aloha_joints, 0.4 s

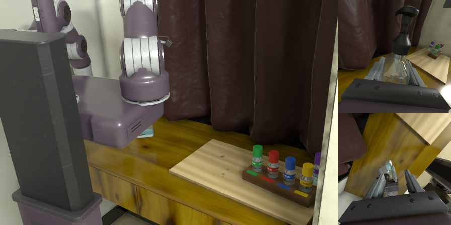R joints -31 43 3 95 -1 40 -91, 443 35 282, -1 -2 -100, -84 -54 1, 54. L joints 16 62 72 39 -75 -80 -172, 466 82 136, 51 -85 -14, -85 -52 1, 56. Torso joints 830. Base. Camera -734 -704 770, 79 44 -42, 46 -88 -6
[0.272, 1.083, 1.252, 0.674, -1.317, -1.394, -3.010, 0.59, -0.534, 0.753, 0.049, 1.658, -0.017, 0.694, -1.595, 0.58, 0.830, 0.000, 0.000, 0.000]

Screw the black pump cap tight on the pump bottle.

[0.272, 1.083, 1.252, 0.675, -1.317, -1.394, -3.010, 0.49, -0.607, 0.856, 0.007, 1.489, -0.012, 0.797, -1.995, 0.61, 0.830, 0.000, 0.000, 0.000]
